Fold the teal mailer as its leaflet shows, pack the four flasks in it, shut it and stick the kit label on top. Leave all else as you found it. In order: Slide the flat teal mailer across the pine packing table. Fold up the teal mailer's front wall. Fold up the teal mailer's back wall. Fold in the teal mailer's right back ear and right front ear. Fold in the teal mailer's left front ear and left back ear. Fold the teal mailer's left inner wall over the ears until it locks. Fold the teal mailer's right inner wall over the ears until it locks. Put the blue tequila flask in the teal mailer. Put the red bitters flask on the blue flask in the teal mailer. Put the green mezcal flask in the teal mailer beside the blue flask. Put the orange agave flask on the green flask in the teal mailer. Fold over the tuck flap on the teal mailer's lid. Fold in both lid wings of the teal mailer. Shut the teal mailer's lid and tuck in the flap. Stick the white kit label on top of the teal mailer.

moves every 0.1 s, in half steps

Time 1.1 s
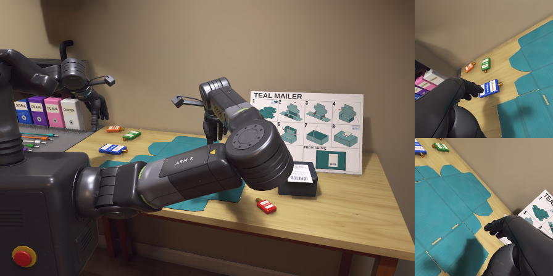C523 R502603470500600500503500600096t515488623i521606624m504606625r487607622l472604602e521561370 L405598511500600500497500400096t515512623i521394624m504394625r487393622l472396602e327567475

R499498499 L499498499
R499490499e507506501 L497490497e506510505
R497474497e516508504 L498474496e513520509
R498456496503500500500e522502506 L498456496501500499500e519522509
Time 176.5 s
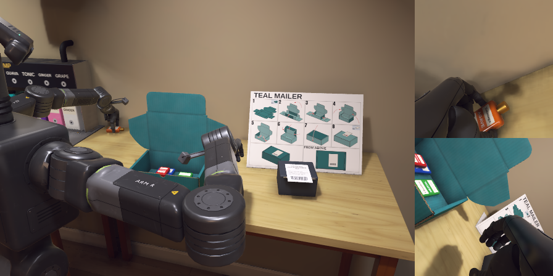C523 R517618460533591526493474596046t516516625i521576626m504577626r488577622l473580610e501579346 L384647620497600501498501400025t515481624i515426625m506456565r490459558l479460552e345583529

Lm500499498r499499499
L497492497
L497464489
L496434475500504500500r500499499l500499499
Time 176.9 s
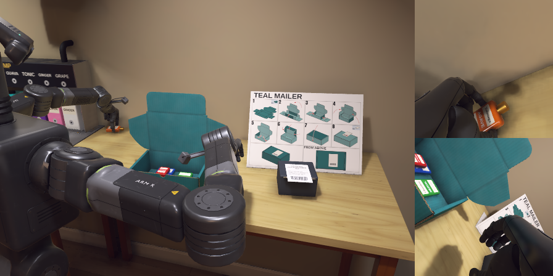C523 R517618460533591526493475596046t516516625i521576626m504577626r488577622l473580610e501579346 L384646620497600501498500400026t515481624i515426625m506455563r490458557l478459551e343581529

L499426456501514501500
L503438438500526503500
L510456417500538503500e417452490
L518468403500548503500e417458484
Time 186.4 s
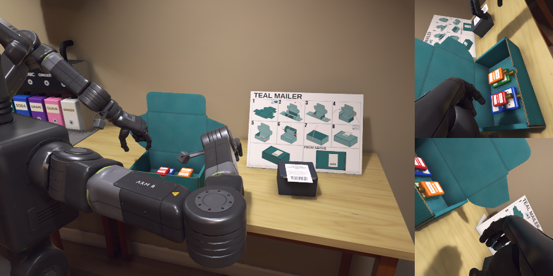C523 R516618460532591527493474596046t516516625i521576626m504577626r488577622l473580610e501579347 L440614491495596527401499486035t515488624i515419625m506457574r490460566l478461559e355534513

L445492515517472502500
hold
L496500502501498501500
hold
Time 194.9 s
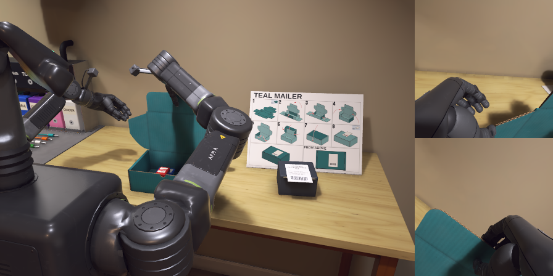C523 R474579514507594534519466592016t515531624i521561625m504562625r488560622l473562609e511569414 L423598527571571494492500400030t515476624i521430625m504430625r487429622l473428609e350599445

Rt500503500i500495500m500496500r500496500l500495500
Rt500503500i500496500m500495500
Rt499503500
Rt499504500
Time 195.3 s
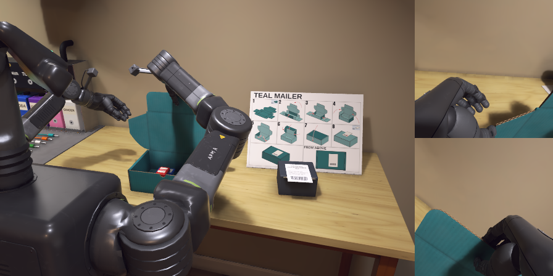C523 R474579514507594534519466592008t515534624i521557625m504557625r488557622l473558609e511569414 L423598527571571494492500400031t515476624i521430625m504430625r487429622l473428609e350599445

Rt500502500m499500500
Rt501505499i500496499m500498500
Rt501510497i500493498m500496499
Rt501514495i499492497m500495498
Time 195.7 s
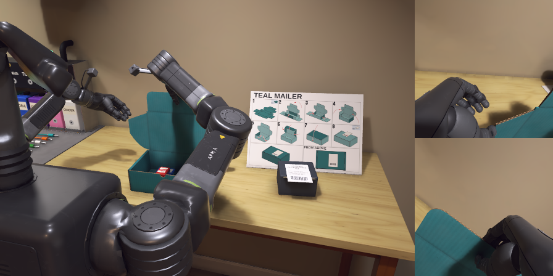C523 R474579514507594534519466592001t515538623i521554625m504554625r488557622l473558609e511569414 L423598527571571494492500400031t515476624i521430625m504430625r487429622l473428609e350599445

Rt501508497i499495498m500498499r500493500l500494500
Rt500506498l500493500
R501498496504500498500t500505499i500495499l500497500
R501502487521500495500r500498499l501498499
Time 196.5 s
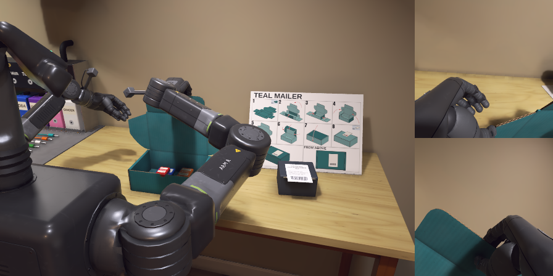C523 R473580509514574565515433573002t515536624i521554625m504553624r487552622l472556610e521578410 L423598527571571494492500400031t515476624i521430625m504430625r487429622l473428609e350599445

R496520475555500490500t500504499i500497499l501498499
R498524479553500489500t500506498m500499500
R499530483553500489500t500506499m500499500r500501500l501498499
R499534486555500490500t500504499i499496499e502570489
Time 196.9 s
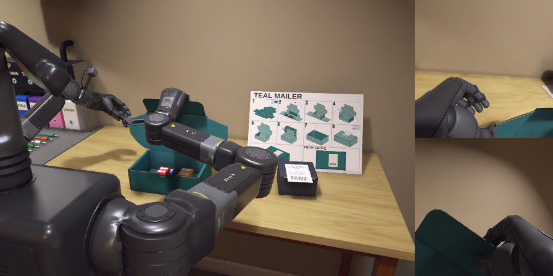C523 R472582506518544588508410543001t515538624i521554625m504553625r487553622l473558610e526590406 L423598527571571494492500400031t515476624i521430625m504430625r487429622l473428609e351599445

R499538486553500492500l500499500e495566490
R501550487555502490500t501502499i500497499e485568492
R501560490552502491500t501501500m500500499e477568495
R501570499546500491500t500499500i500498499r500498499l500497499e466562502
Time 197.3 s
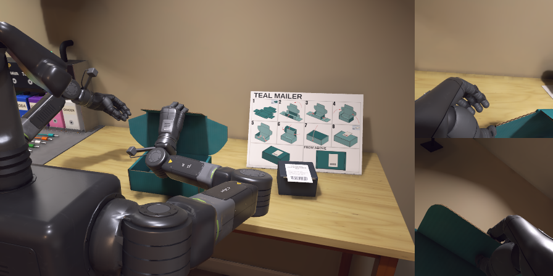C523 R472590504521508597501400508001t515539623i521555625m504555625r487555623l473558610e524603405 L423598527571571494492500400031t515476624i521430625m504430625r487429622l473428609e351599445

R503572508539498493500e458552505
R502554510524498495500t500499501i499500500m499500500r501502499l500501500e468534506
R502532504m500498499r501501499l500502500e483518504
Rt500500501
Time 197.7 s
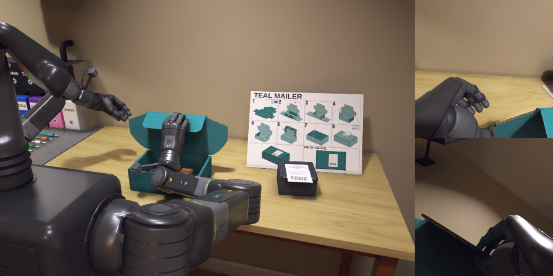C523 R472597505520492598498400492007t515538624i521560627m503560627r487559623l473558610e518610405 L423598527571571494492500400031t515476624i521430625m504430625r487429622l473428609e351600445

Rt500497500i500498498m501498498r501501498l500504500
R500504497r501500498
R498500493i500497497m501496497
R498498490t500495500i500500497m501499497r500502499l500504500
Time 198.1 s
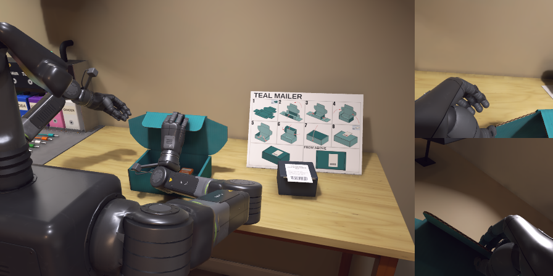C523 R472596504520493598498400493011t515535624i521561625m504561626r488561621l473562610e519610405 L423598527571571494492500400031t515476624i521430625m504430625r487429622l473428609e351600445

R498498490
R500498492t500494500i500504498m500503498r500507499l500506500
R498494487i500503500m500502499
R493486469t500495500i500504500m500504499r500507500l500505500
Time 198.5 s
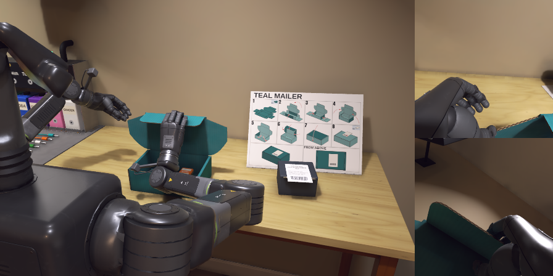C523 R471595502520493598498400493023t515529624i521567624m504567624r488568620l473568610e520609405 L423598527571571494492500400031t515476624i521430625m504430625r487429622l473428609e351600445

R486478447t500495501i500504501m500504500l500505500
R484472434t500495500i500505500m499505500r500503501e523496486
R493474431497500503500t500497500i500503501m499503501r500500501e529494483
R531488439481494518500i500500501m500500501e554492462
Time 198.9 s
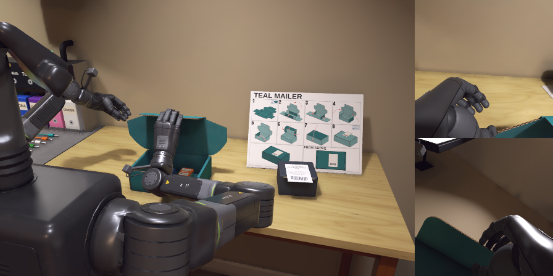C523 R469591491520494598499400494032t515524624i521571624m504571624r488571621l473572610e525609401 L423598527571571494492500400031t515476624i521430625m504430625r487429622l473428609e350600445

R571504452463486531500e582486437
R595510465452482540500e591476424
R597510477449480540500e586464421
R592504495449480540500e572454427
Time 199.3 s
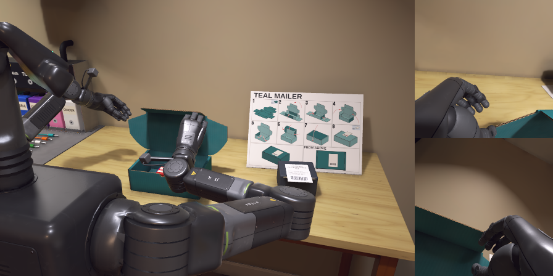C523 R487595484503532595525408530031t515524624i521570625m504570625r488570621l473572610e542604387 L424598527571571494492500400031t515476624i521430625m504430625r487429622l473428609e351600445

R588498510449482540500e561440436
R586492524448482542500e547432448
R582488532449482540500e535426462
R574486535455484537500e523422475
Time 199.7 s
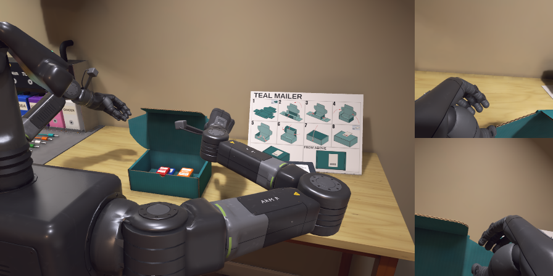C523 R503595489478561576542435563031t515524624i521570625m504570625r488570621l473572610e553591376 L423598527571571494492500400031t515476624i521430625m504430625r487429622l473428609e351599445

R567486534459486533500e512424487
R561486534460488531500
R551492530466488528500
R545496531467490527500
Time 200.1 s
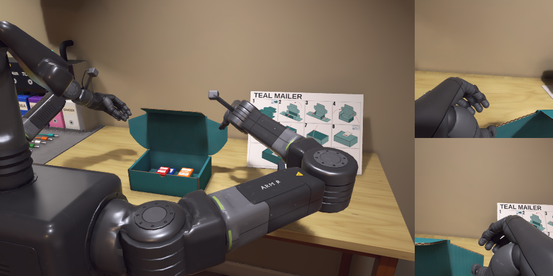C523 R515593495458571556546464581031t515524624i521570625m504570625r488570621l473572610e554577375 L424598527571571494492500400031t515476624i521430625m504430625r487429622l473428609e351599445

R541502529469490525500e483484530
R535514532462488530500e472512548
R526532534458484534500
R509524522470486527500
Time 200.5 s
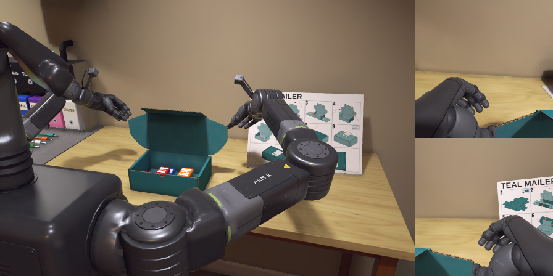C523 R521596501440572535544493590031t515524624i521570625m504570625r488570621l473572610e548576384 L424598527570571494492500400031t515476624i521430625m504430625r487429622l473428609e351599445

hold
hold
R500494494
hold
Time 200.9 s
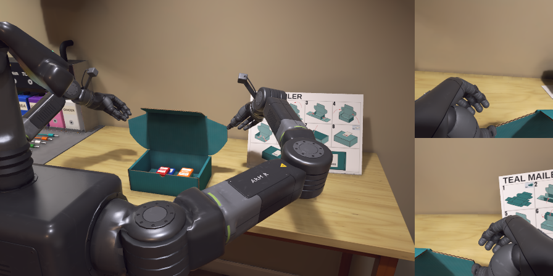C523 R521597501436571530542500591031t515524624i521570625m504570625r488570621l473572610e547577387 L423597527571571494492500400031t515476624i521430625m504430625r487429622l473428609e350599445

hold
hold
R500500500 L503498500
hold
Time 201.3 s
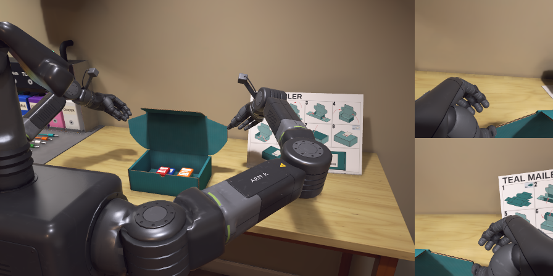C523 R521598502436571530542500591031t515524624i521570625m504570625r488570621l473572610e547577387 L424598527571571494492500400031t515476624i521430625m504430625r487429622l473428609e351599445

hold
hold
R477508501503502500500t500501500i500499500m500499500r500497500l500497500 L519508488503498500500t500499500i500501500m500501500r500504500l500504500
R456520503506504500500t501505500i500498500r500494500l500494500 L540518480506496500500t500495499i500503500r500506500l500506500
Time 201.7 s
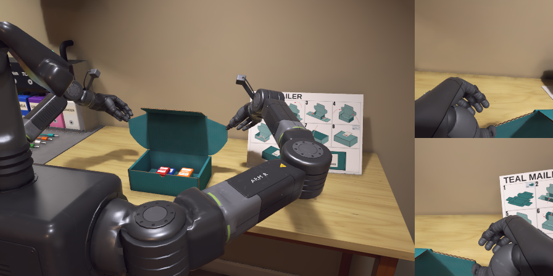C523 R519599502436571531543499591030t515524624i521569625m504569625r488569621l473571610e547578387 L426599526571571496493501400030t515476624i521431625m504431625r487431622l473430609e351600445

R443526503507504498500t500502500m500498500r500499500l500499500 L550526475507496498500t500499500i500502500m500502500r500502500l500502500
R449524502507504498500t500504500i500495500m500495500r500495500l500496500 L547524478506496497500i500505500m500505500r500505500l500505500
R467512500t500504500i500495500r500495500l500495500 L528514485504498498500i500505500r500506500l500505500
R486504498i500495500m500495500r500495500 L510504492i500505500m500505500
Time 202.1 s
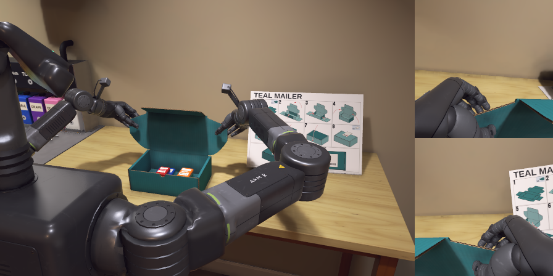C523 R510604503438570535544495589020t515529624i521564625m504565625r488563622l473565610e547579387 L434603523571570500495505400024t515475624i521436625m504435625r487438622l472436609e352605444

Rt500504500i500495500m500495500r500495500l500494500 Lt500501500i500505500m500505500r500506500l500505500
Rt500504500i500495500m500495500r500495500l499494500 Li500505500m500505500r500505500l500505500
Rt500504500i500495500m500495500 Li500505500m500505500
Rt500504500i500495500m500495500r500497500 Li500504500m500505500
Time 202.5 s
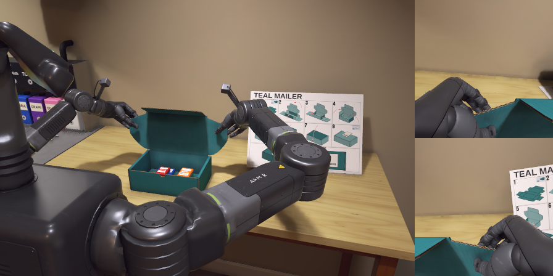C523 R510603503438570535544495589010t515534624i521559626m504559625r488558622l472559610e547579387 L434603523571570500495505400019t515475624i521442626m504441625r487443622l472441609e352605444

Rt500504500 Lt500493499i500503499m500501500
Rt500503499i500498499m500499500 Lt500496500i500502500m500502500
Rt500509497i500495498m500498499 Lt500494500
Rt501512496i500493498m500497499r500494500l500494500 Lt500495500
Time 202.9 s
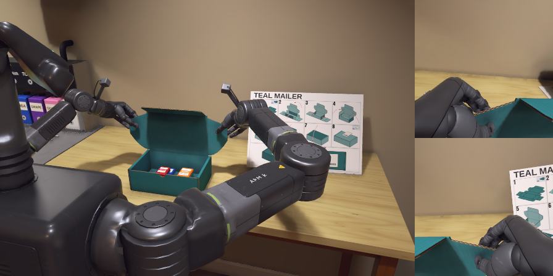C523 R510603503437570535544495589003t515537624i521555625m504556625r488557622l472558610e547579387 L434603523571570500495505400012t515471624i521444625m504443625r487444622l472441609e352605444

Rt501513496r500497499 Lt500495500
Rt501512496i499494498m500497499 Lt500495500
Rt501511496r500497498 Lt500495500
Rt501508497i499496498r500498499 Lt500496499i500502499m500501499
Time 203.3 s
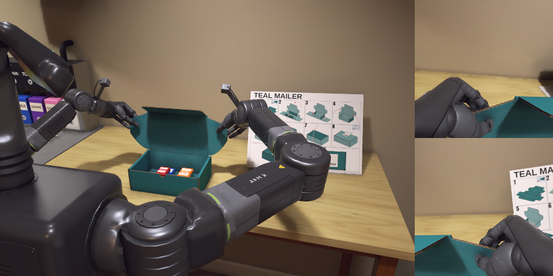C523 R510603503437570535544495590000t515540623i521553625m504555625r487556622l472552610e547579387 L434603523571570500495505400005t515464624i521445626m504444625r487444622l472441609e352605444

Rt501506498i500497499m500499499 Lt501490497i500506498m500503499
Rt500505499m500499500 Lt500499500i500501500m499500500r500502500l500502500
Rt500504499i500497499 Lt500495499i500502499m500501500r500506500l500507500
Rr500499500 Lt501492497i500504498m500501499l500506500
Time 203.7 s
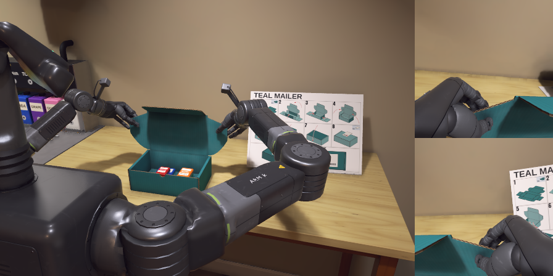C523 R510603503437570535544495589000t515539624i521553625m504555625r487556622l472552610e547579387 L434603523571570500495505400001t515462624i521447625m504445625r487446622l472445609e352605444

R499498499t500503499i500498500m500499500 Lt501493498i500504499
R499498499500504500500t500502500i500499500 L500498497500496500500t501494499m500501500
R495498490500520500500t500501500i500499500m500500499 L498498490499482499500r501503499l500501500e490502496
R489500482500534500500t500501500 L499500480499466499500t500495498i500502499
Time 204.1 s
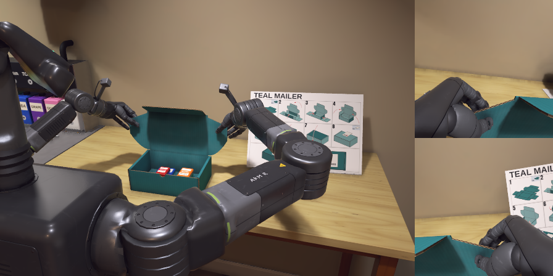C523 R510603502441570540552495585001t515538624i521554625m504555625r487556622l472552610e547578386 L434603522571570505503504400000t515462624i521447625m504446625r487447623l472448609e351606443

R486500477500542503500t500500499i500500499m500501500 L499500475500458497500t500497498i500501499m500499500
R485500478500544503500e500490500 L502500474500456497500t500498499i499500500
R485500481500546503500e495490506 L503500476500454497500i500499500
R482500481500546503500t501503500m500499500 L507500474499454499500i499500500
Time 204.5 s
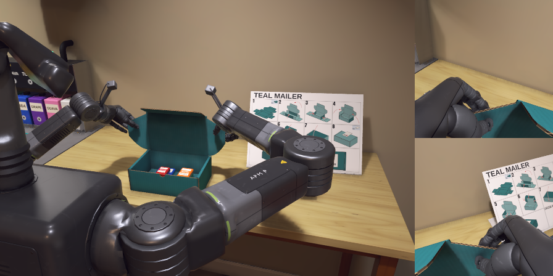C523 R508604499455569557576496565003t515537624i521553624m504556625r487558623l472552610e548575385 L434603518567569528534505406002t515463624i521447625m504445625r487446623l472448609e351609442

R477500481502546504500t501507498i500497500m500498499 L512500473499454499500t501495499i500501500
R471500481500546503500t502512497i500495499m500496499r501495498 L514500470499454499500
R462500482500544503500t502510497 L523500466500456497500
R453500484500542503500t502507498i499496499r501496498 L532500465500458497500t500498499
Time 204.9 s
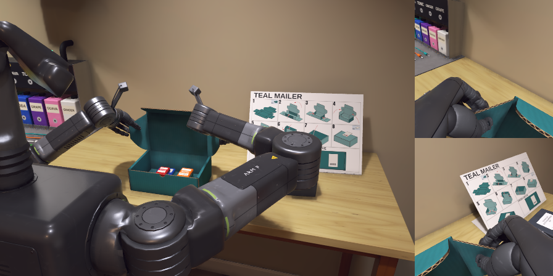C523 R504604496474568569592497538000t515540623i521554625m504555625r487557622l472552610e544575391 L436603513556568547562504421001t515461624i521446625m504445625r488447623l472448609e360611443

R442500490500534503500t501503499i499497499m500498499l500499500e446492556 L542500466499466499500t500499500e574496511
R439502496500526503500t501501500i499497499r500499500 L547502467498474496500i500502499r500501499e565496508
R454516482506512508500t500499500i500497499m500501500r500501500 L528516463499488489500t500501501r500501500
R472530466512500516500m500501500 L505530456503500481500
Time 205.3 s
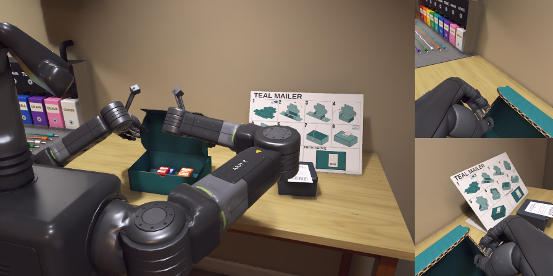C523 R496605493483564575597499523003t516538624i521558626m504554625r488555621l472552610e536574399 L442605507552564556574500432006t516463625i521441627m504445625r488450622l472448609e371612444

R482542454516492521500t498500500 L492540452506508476500
R485544457518488519500i500495498 L490544455506512476500i500507498
R488550459519486515500r500501500e536564457 L490550461509514478500m500500501
R490550464517484511500i500495498e531574455 L491548465512516481500i499507498
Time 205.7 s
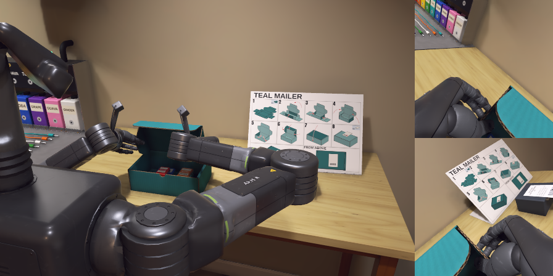C523 R494613484471550582595506530008t514535625i522560626m504557625r488556621l472551610e543584391 L439613499565550557568494427010t515466625i522440627m504443626r488450622l472448609e360623437

R493534478510488507500t500502500i500498500e518558468 L498534476506512487500
R494516492t501501499i499500500m500498499l500501500e506534484 L502516489m500502499
Rt501500499i499500500m500499499r500501500l500502500
Rt501500499i499501500m500500499r500502500l500503500
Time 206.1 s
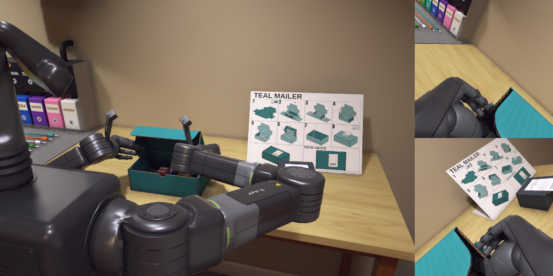C523 R493615482467546582594507533011t515534624i521562627m504558625r488557621l472553610e546592387 L439615497569546556566493425011t515467626i521439627m504442626r488450622l472448609e355627433

Ri500501500
Rt500498500i500502500m500502500r500503500l500503500 L506504497499504501500
R499502499t500496500i500504499m500504500r500504500l500507500
R501502499t500497500i500502498l500507500e500514497
Rt500496500i500504498m501507500r500506500l500510500e501518496
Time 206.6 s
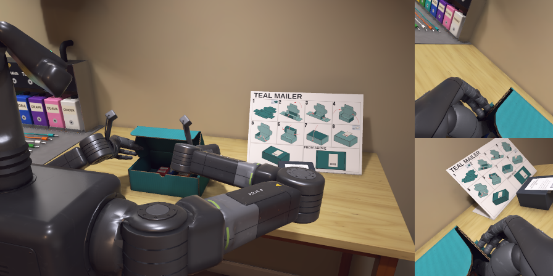C523 R493616482467547582594507534018t515531624i521565626m504562625r488561621l473560610e546593387 L439615497569546556566493425011t515467626i521439627m504442626r488450622l472448609e355627433

R503500497t500498500i500501498m500504500r500504501e500520494
R503498497t500495500i500504499m500505500r500506501l500508500e500518494
R504496496t500497500i500502500e501518493
R501494484t500495500i500503501m500504500r500505500l500506500e504518490
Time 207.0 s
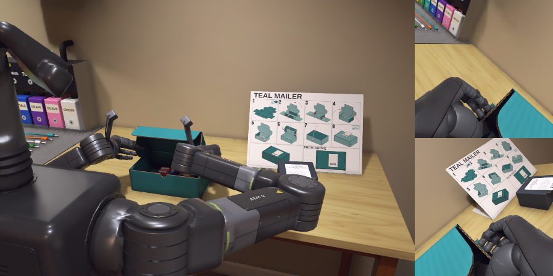C523 R493616482466547582594508534027t515527624i521569624m504568625r488568622l473569610e546597385 L439615497569546556566493425010t515467625i521440627m504443626r488450622l472448609e355627434

R497488468e506522484
R493480437e513512474
R498470417500500497500t500497500i500502500m500502500r500502500l500502500e524496465
R529466427503496481500e537478447
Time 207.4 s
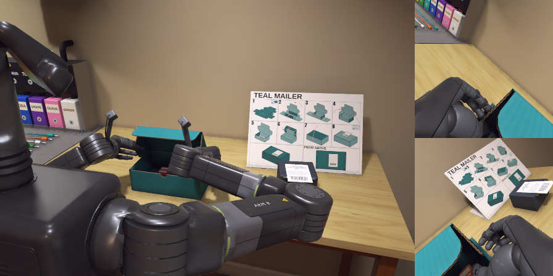C523 R493612471467547582594507534032t515523624i521571625m504570625r488571622l473573610e549599380 L439615497569546556565493425010t515467625i521440627m504443626r488450622l472448609e355627434

R562466451505492464500t500497500i500502500m500503500r500503500l500503500e544468432 L503502497
R567456472501488455500t501497500i500503500m500503500r500503500l500503500e538456437
R548442487492484452500m500503500r500503500l500503500
R521428500481482450500t500496500i500504500m500504500r500504500l500504500
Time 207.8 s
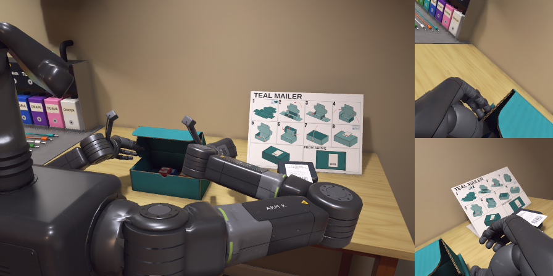C523 R504606464474554580590484540038t515520624i521573625m504574625r488574622l473576610e556591369 L439615497569547555565493425010t515467625i521441627m504443626r488449622l472448609e355627434

R503416511475480447500t500497500m500502500
R494412516471478446500t500495500i500504500m500504500r500504500l500504500e490426529
R489418517469476448500t500498500i500502500m500502500r500502500e484424532
R477430525464474456500t500494500i500506500m500506500r500505500l500505499
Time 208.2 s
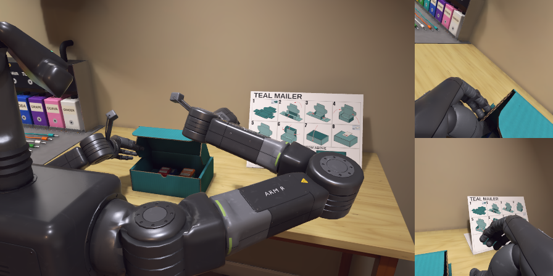C523 R505588466489577563569461560047t515516624i521578625m504578625r488578622l473581610e555577373 L439615497569547555565493425010t515467625i521441627m504443626r488449622l472448609e355627434

R462446533459472468500t500498500i500502500m500502500r500502500l500502499
R443462545452470481500t500493500i500507500m500507500r500507500l500506500
R430476553447470490500t500498500i500502500m500502500r500502500l500502500
R425484556444470493500t500493500i500507500m500507500r500507500l500506500
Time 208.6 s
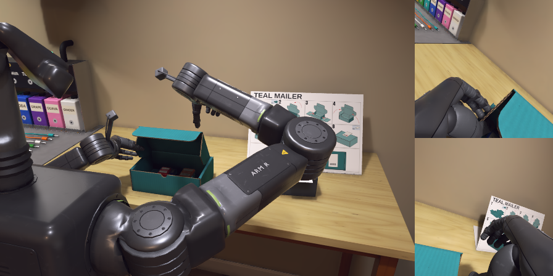C523 R495581474493594532549475584058t515510624i521584625m504584625r488584622l473587609e544565388 L439615497569547555565493425009t515467625i521441627m504443626r488449622l472448609e355627434

R420488554443470494500t500498500i500501500m500501500r500501500l500501500
R420504549450474495500t500493500i500506500m500506500r500507500l500506499
R423524543460478496500t500498500i500501500m500501500r500502500l500501500
R428546537469484496500t500493500i500507500m500507500r500507500l499507498e409500555
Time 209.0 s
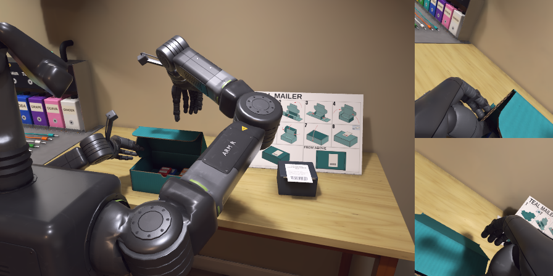C523 R478582484493600495531507595068t515505624i521588625m504588625r488589622l473589609e522559405 L439615497569547555565493425009t515467625i521441627m504444626r488449622l472448609e355627434

R433560531476488497500t500498500i500502500m500502500r500501500l499503499e419512547
R457558517487492499500t500497500i500503500m500503500r500503500l500503499e456520527
R485554505t500501500i500499500m500499500r500499500l500501500
R503550497
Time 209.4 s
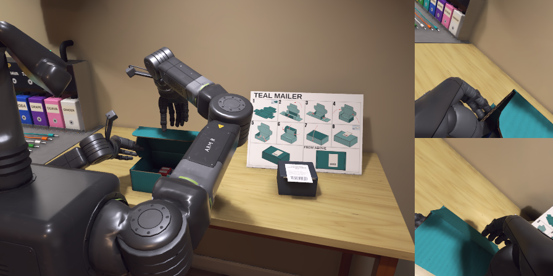C523 R469594488496598482525518595074t515502624i521591625m504591625r487592622l473593608e512562412 L439616497569547555565493425009t515467626i521441626m504444626r488450622l472448609e355627433

R503544497t500501500
R503528497
R501510499
hold
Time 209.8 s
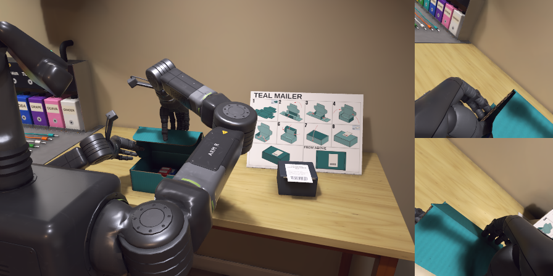C523 R469600488495598483525518595072t515503624i521590625m504590625r488591622l472593608e514566412 L439616497569547555565493425009t515467626i521441626m504444626r488450622l472448609e355627433

hold
Rt501500500
hold
R503498497
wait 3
Lt500498499i500503499
Lt500499500i500501500m500500501r500501500
Rt499500500 Lt500501500i500499500m500499500r500499500l500499500
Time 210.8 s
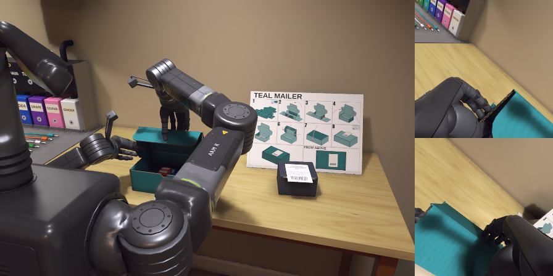C523 R469600488495598483525518595072t515503624i521590625m504590625r488591622l472593608e514566412 L439616496569547555565493424012t515468626i521440627m504443626r488449622l472448609e355627433

Lt500502500i500498500m500498500r500498500l500498500
Lt500502500i500497500m500497500r500497500l500497500
L500498500t500502500m500497500r500497500l500497500
R501498496
Lt500500499r500497500l500497500
